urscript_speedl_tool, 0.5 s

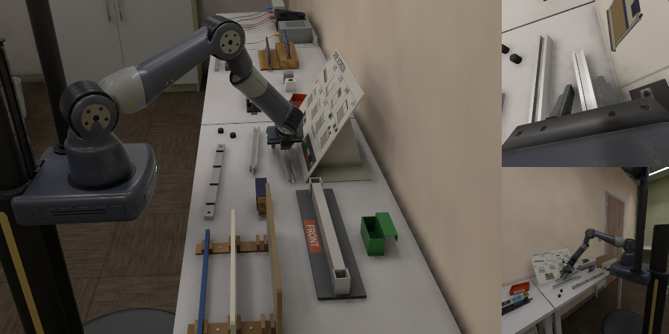R 73 781 1546, -7 71 70, 100 0 9, 45. Base. Camera 801, -2 49 87, 100 4 0

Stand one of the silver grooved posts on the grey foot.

speedl(in_tool([-0.001, 0.000, 0.001, 0.00, 0.00, 0.00]), a=5)
rq_move(244)
set_base([0.000, 0.000, 0.000])
